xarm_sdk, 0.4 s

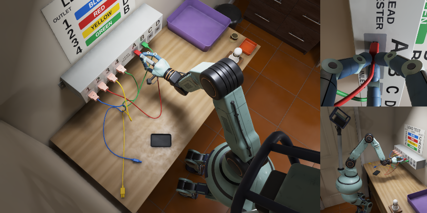R 520 -330 1041, 93 -36 -7, -12 -49 87, 6, tips 0 -11 147, 9 5 147, -10 6 147. Base. Camera 267 280 1978, 9 -38 -92, -94 -33 4
arm.set_servo_cartesian([520.3, -330.0, 1040.8, 94.5, -29.8, 66.8])
arm.set_gripper_position(37)
arm.move_thumb(0.0, -11.5, 146.9)
arm.move_index(9.1, 5.1, 147.2)
arm.move_middle(-9.8, 5.9, 147.0)
base.move(0.0, 0.0, 0.0)

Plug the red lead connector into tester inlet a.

arm.set_servo_cartesian([520.1, -330.2, 1041.0, 94.4, -29.7, 66.8])
arm.set_gripper_position(0)
arm.move_thumb(0.0, 3.1, 140.2)
arm.move_index(-8.2, -4.6, 136.7)
arm.move_middle(7.2, -3.9, 137.4)
base.move(0.1, 0.0, 0.0)
